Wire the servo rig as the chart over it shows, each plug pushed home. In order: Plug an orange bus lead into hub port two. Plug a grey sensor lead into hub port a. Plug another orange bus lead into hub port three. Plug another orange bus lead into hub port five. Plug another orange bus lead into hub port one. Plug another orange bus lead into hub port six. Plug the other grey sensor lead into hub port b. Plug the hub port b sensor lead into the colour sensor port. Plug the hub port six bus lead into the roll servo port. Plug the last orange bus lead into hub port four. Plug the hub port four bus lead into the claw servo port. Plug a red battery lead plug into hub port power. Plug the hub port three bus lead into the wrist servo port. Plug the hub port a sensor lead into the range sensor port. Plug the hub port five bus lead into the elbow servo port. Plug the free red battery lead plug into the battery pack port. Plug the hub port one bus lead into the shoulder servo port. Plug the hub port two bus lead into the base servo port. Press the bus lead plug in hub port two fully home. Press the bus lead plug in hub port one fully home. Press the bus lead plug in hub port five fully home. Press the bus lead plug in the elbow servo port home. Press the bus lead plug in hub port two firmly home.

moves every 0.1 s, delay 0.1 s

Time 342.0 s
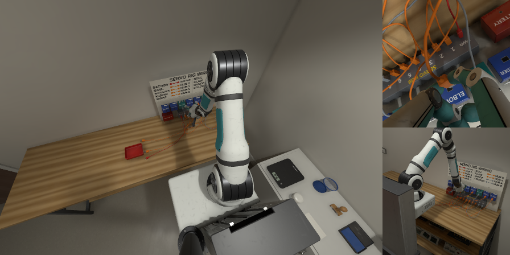C556 R505695421472575559469434569036t500528600i514497647m516520608r485519606l488498645e529555338

R498512530500508500500
R496509521
R496505513501501499500
R498502507
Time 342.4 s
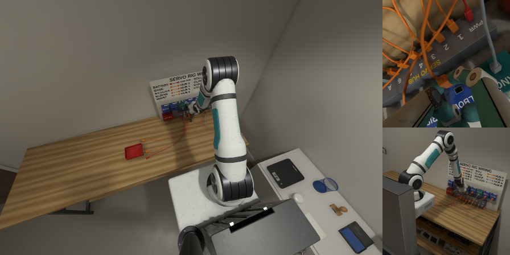C556 R504700433478576562476435572036t500528600i514497647m516520608r485519606l488498645e526563344

hold
hold
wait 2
R501498500500499501500
R501497500500499502500
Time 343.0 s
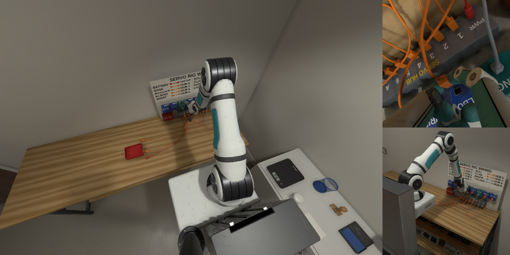C556 R504700434479576562476434572036t500528600i514497647m516520608r485519606l488498645e525564345

R501495501499499503500
R501493502499498504500
R502493503499498504500
R501494503498498504500
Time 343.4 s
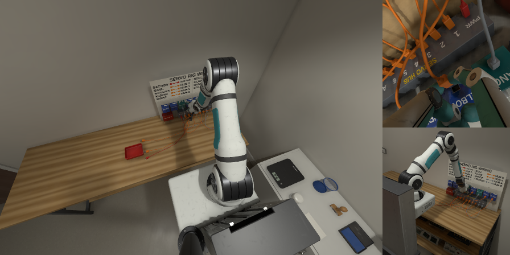C556 R504698435475575561477434572036t500528600i514497647m516520608r485519606l488498645e527564345

R500496503
R500498504
R499499504500500501500
R499499503
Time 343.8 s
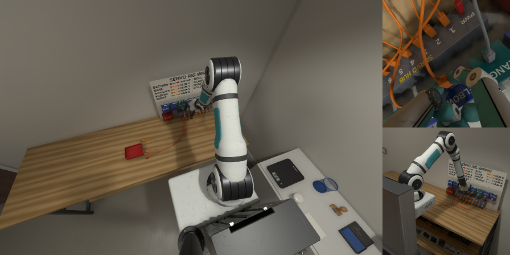C556 R503697437471575559478435572036t500528600i514497647m516520608r485519606l488498645e528564345

R500499502
R500498502
hold
R500499501
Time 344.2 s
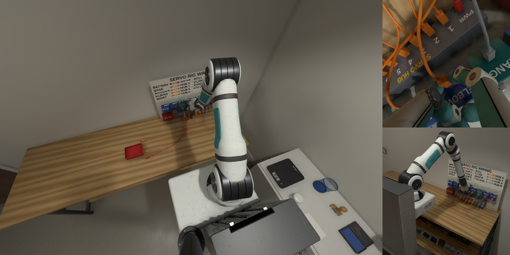C556 R503697438470575559478435573036t500528600i514496647m516520608r485519606l488497645e528564346

hold
hold
hold
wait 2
R500498502
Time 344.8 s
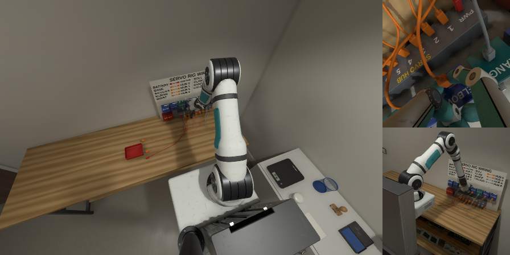C556 R503697438470575559478435573036t500528600i514496647m516520608r485519606l488497645e528564346

R499497503
R498497504
R499498504
R499498503
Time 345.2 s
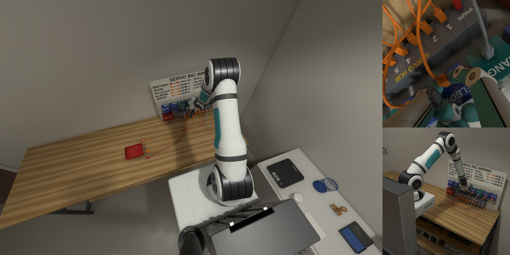C556 R503696439471575559478435573036t500528600i514495647m516520608r485519606l488496646e528564346

hold
hold
R500499502
hold
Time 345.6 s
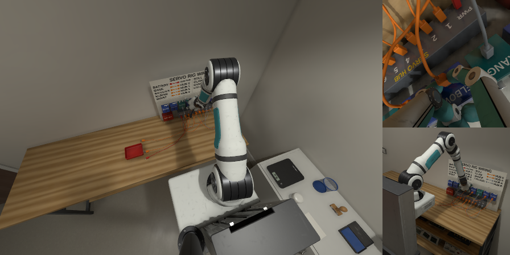C555 R502696439471575559478435573036t500528600i514495647m516520608r485519606l488495646e528565346

Ri505498500l494498500
Ri506498500
Ri506499500l494499500
Ri505499500l494499500
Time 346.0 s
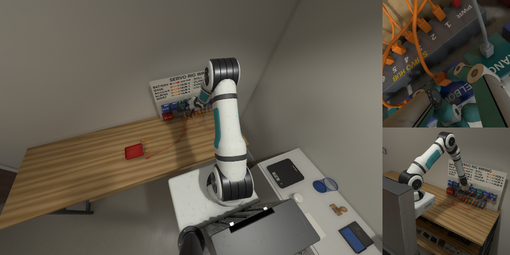C556 R502696440470575559478435572036t500528600i518493647m516520608r485519606l485494645e528565346

Ri501500500l498500501
Ri499501500
Rl501501501
hold
hold
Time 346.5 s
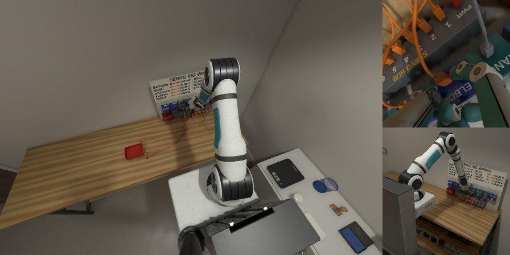C556 R502696440470575559478434572036t500528600i519493647m516520608r485519606l482494646e528565346

hold
hold
hold
R500499498
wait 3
R501500497500500499500
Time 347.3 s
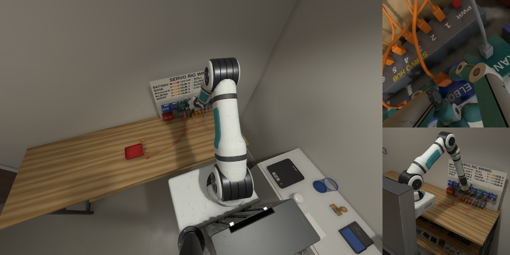C556 R502696440470575559478434572036t500528600i519494647m516520608r485519606l482494646e528565346

R502500496501500499500
R502500493501501498500
R502501491501502497500
R502501490502502496500
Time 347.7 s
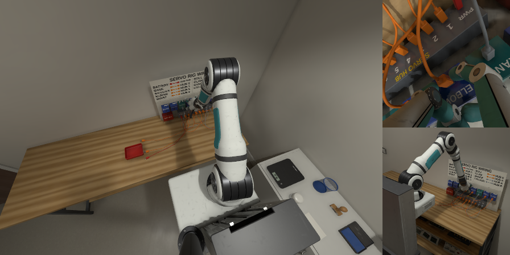C556 R503697438472575560478434572036t500528600i519494647m516520608r485519606l482494646e528564345

R503502490502502496500
R502501492501501497500
R502501494500501498500
hold
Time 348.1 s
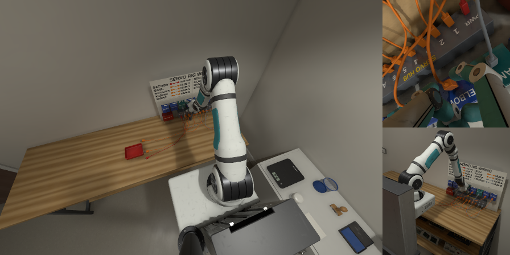C556 R503698435477575562476434571036t500528600i519494647m516520608r485519606l482494646e526563344

hold
hold
Ri494502500l506502500
hold
Ri494502500l506502500
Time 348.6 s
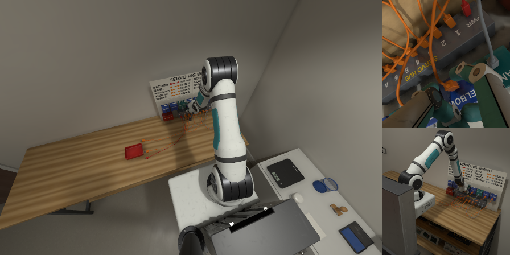C556 R504698434479575562476434572036t500528600i518494647m516520608r485519606l483494646e526563344

Ri494502500l506502499
Ri494502499l506502499
Ri495502499l504501500
hold
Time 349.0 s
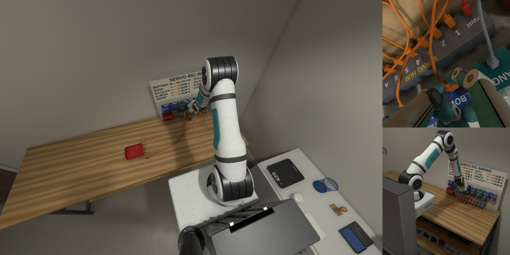C556 R504698434479575562476434572036t500528600i511496647m516520608r485519606l490497646e526563344

Ri496502499l502501500
Ri494502499l503501500
Rl504501499
Ri492502497l505501498
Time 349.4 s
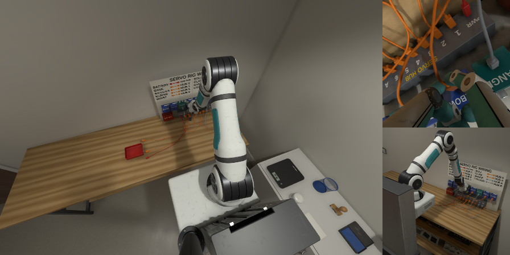C556 R504698434479576562476434572036t500528600i509497648m516520608r485519606l491497648e526563344

Ri492503495l506502497
Ri494502496l507502495
R500499501
R500498502
R499498504
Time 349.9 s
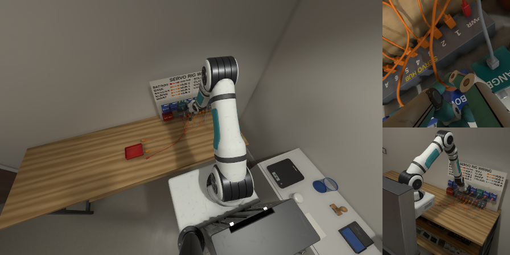C556 R504698434479576562476435572036t500528600i508497648m516520608r485519606l491497647e526563344

R498498506
R497498508
R497497510501500500500
R497497510i499504498l501504500
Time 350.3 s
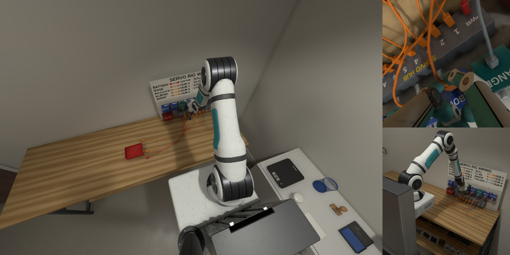C555 R503698436479576562476435572036t500528600i509495648m516520608r485519606l492495647e525563345

R498498509i498506497l502506499
R498497509i498510496l502510498
R497497508i496512495l504511497
R497497508i493512495l505512497
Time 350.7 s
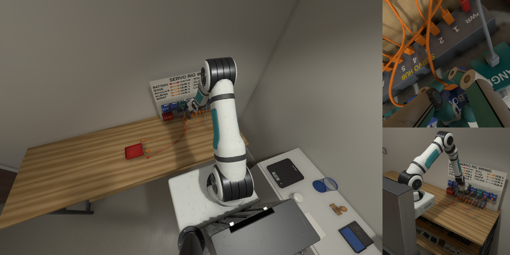C555 R503698438479576561475435572036t500528600i509493647m516520608r485519606l492494647e525564346

Ri494512496l506512496
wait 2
R497497507
R498498505
R499498503
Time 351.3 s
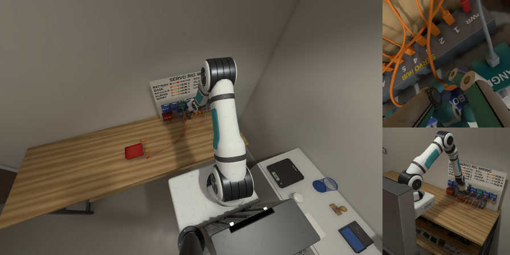C555 R503698437479576561475435572036t500528600i509495647m516520608r485519606l492495648e525564346

R500497501
R500497500
R500497499
Ri497498499l500498499
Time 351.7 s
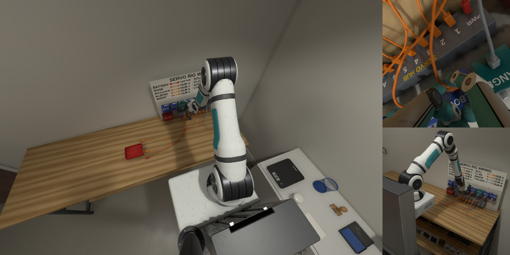C556 R503698436479576562475435572036t500528600i509499647m516520608r485519606l492499647e525563345

Ri496496499l499495500
Ri494494498l498493500
Ri494497497l501496499
Ri501496499l497495500
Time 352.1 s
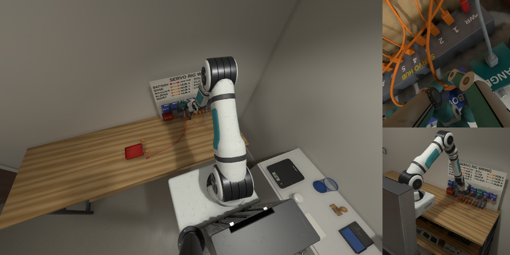C556 R503697436479575562476434571036t500528600i508494647m516520608r485519606l489494648e525563344

Ri506497501l496498500
Ri506500501l495500500
Ri507502501l498503500
Ri504503500l499503500
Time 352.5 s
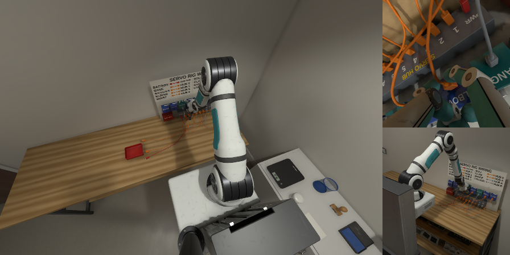C556 R503697436479575562476434571036t500528600i512492648m516520608r485519606l486492647e525563344

Ri502502499
Rl500501499
Rl499501499
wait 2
R502496496
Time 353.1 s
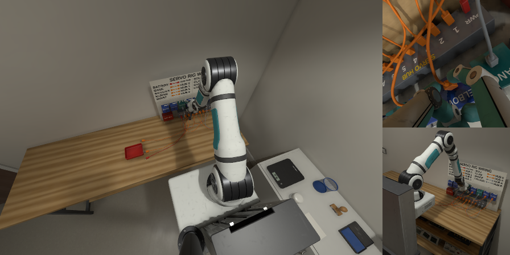C556 R503697436479575562476434571036t500528600i515495647m516520608r485519606l485495646e525563344

R503493491
R502488484500498500500
R498485476500495500500
R490486467500490500500
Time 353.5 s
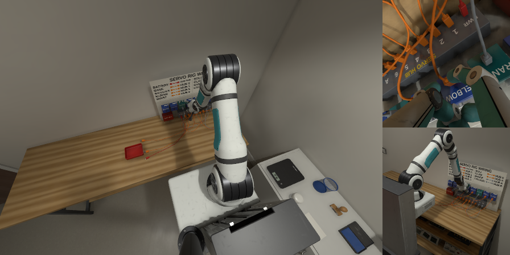C556 R503694431478575562474434571036t500528600i515495647m516520608r485519606l485495647e526560342

R481489461500485500500
R471495458500479500500
R463500456500475501500
R459504456500474501500
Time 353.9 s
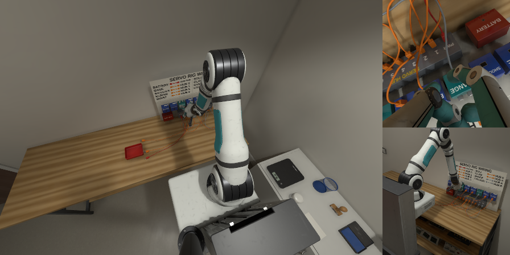C555 R493691415463575555457434562036t500528600i515495647m516520608r485519606l485495647e526553335

R457506455499473500500
R457507455499473500500
R458508456500473501500
R458511456500473501500
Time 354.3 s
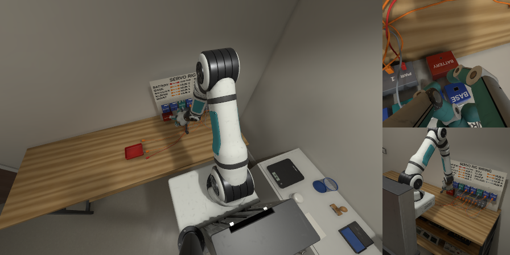C555 R474693395446576537437435542036t500528600i515495647m516520608r485519606l485495647e521552333

R458513457499473500500
R458515457499473500500
R458516458500473501500
R458518458500474501500
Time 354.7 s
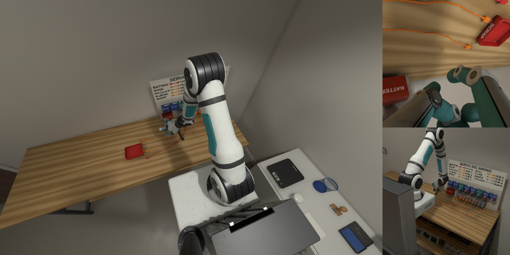C555 R456699377436576513426435515036t500528600i515495647m516520608r485519606l485495647e512556334

R458519458500474501500
R459521458500474500500
R461522460500475500500
R463522462499477500500
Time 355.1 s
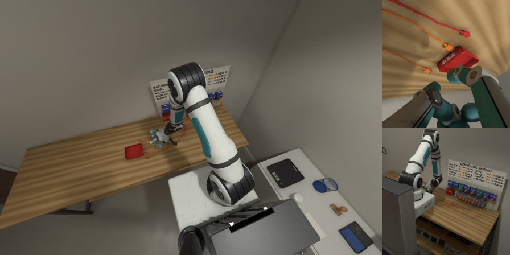C555 R438708358436576489425435486036t500528600i515495647m516520608r485519606l485495647e500564335

R466523465499479501500
R473522473500483501500
R481519481500488501500
R491514489500494500500
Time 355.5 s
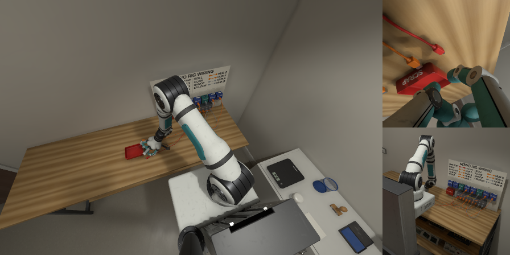C555 R425718345441576471433435466036t500528600i515495647m516520608r485519606l485495647e487575335

R498509495500498500500
R500504499
hold
R501499499
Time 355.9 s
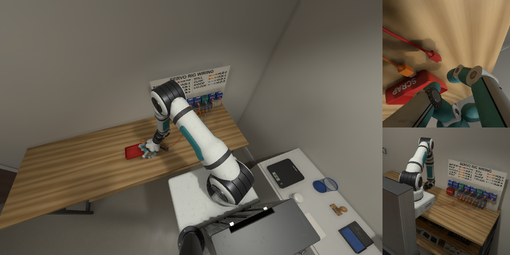C555 R423722343443576468434434464036t500528600i515495647m516520608r485519606l485495647e484580335

hold
hold
R501502500500499500500
R501506500
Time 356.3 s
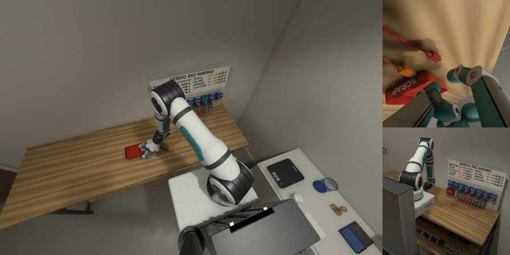C555 R423722343443576468434434464036t500528600i515495647m516520608r485519606l485495647e484580335

R500511500500498500500
R500513499
R500516499500498500500
R500516499
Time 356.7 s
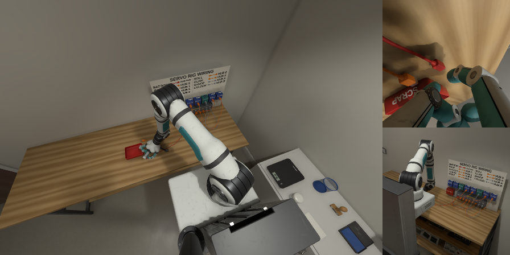C555 R422727343444576467435435462036t500528600i515495647m516520608r485519606l485495647e483584336

R501513499
R501509499
R501506500
R501504500
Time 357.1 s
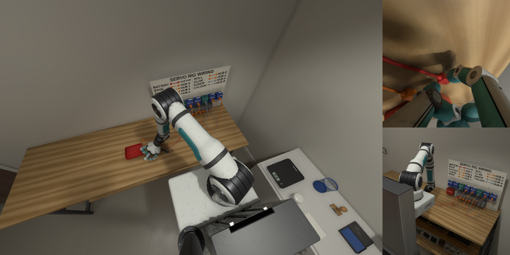C555 R422733343444576466435435461036t500528600i515495647m516520608r485519606l485495647e481589338

hold
Ri501500500
hold
Ri502499501l500498501
Ri494501500
Ri489503494l506501499
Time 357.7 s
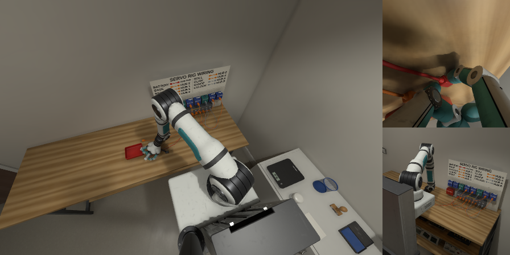C555 R422734343444576466435435461036t500528600i515496646m516520608r485519606l485496646e481590338

Ri488503493l512503493
Rl512503493
Ri494500496l512502493
Ri493499496l510501495
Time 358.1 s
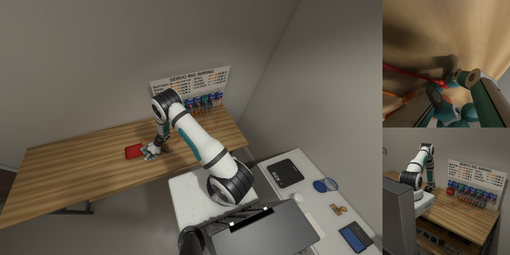C555 R422734343444576466435435461036t500528600i511498644m516520608r485519606l487497645e481591338

Ri492499496
Rl509500495
hold
Rl509501495
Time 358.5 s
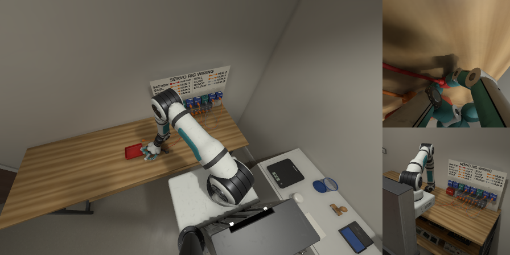C555 R422734343444576466435435461036t500528600i511497644m516520608r485519606l488497645e481591338

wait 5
R501499500
hold
hold
hold
R502495499
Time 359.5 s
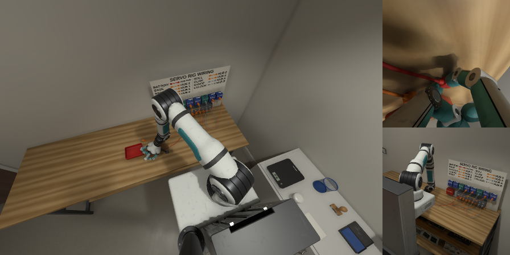C555 R422734343444576466435435461036t500528600i511497644m516520608r485519606l488497645e481591338

R502491500
R502483501
R503477502500502501500
R507473508500507501500
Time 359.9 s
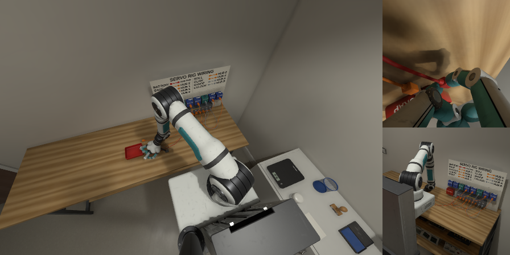C556 R422729344444576467435435462036t500528600i511497644m516520608r485519606l488497645e482587338

R511475516500513500500
R516482525500520500500
R520489531500526500500
R524494536500530500500
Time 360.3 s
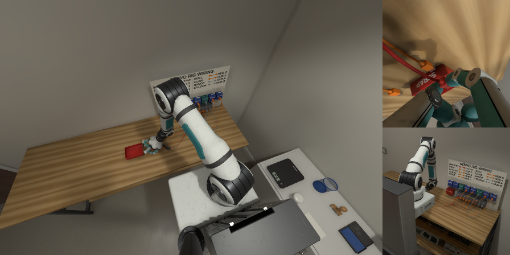C555 R427720352437575481428434478036t500528600i511497644m516520608r485519606l488497645e487578337

R525497538500531500500
R524498539500532500500
R524498539501532500500
R524498538501532500500
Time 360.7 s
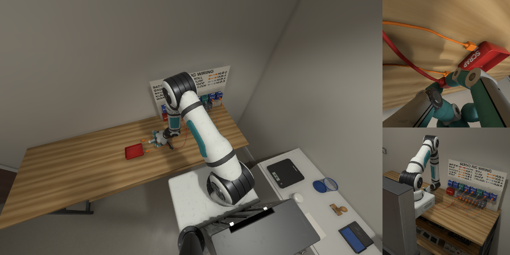C556 R437719369435575510426434513036t500528600i511497644m516520608r485519606l488497645e493574339

R524499539501533500500
R523498540500533500500
R522498540500532500500
R522497540501532499500
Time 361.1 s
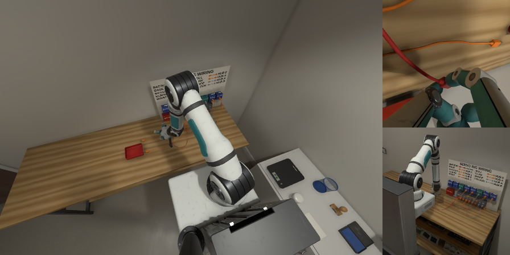C555 R447719387447575539440434546036t500528600i511497644m516520608r485519606l488497645e495574340

R521498539501532499500
R518501538501530500500
R514505536501525500500
R508510532501518499500
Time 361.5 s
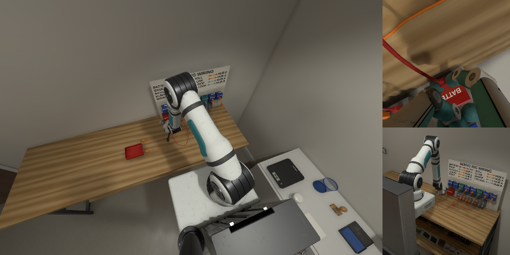C555 R456720405469575558465434567036t500528600i511497644m516520608r485519606l488497645e494575341

R503512528500512499500
R499514521500507500500
R497512515
R497508509
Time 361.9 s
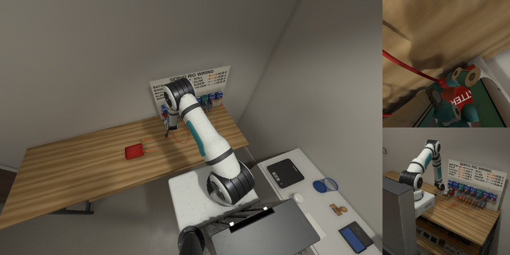C556 R457725415479576562476435572036t500528600i511497644m516520608r485519606l488497645e493583343

R498503505
R500501502
hold
hold
